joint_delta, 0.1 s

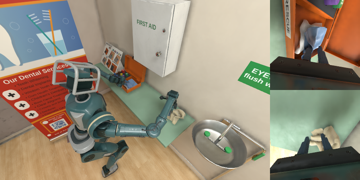R joints 80 41 -64 67 -105 105 -101, 569 -329 75, 0 0 -100, 84 55 0, 39. L joints 94 58 -102 129 36 -70 -6, 506 210 72, 77 0 -64, 64 0 77, 20. Torso joints 266. Base. Camera -4 -684 935, 41 60 -69, 81 -59 -4

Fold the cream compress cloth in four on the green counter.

L505514505535504478507500 B500500500
